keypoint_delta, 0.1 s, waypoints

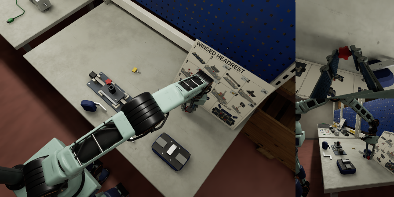R 218 919 392, 0 100 1, -99 0 17, 33. Base. Camera 1830, 0 90 44, 100 0 0

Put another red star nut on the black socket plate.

R426485512464499510529499486 B499499500
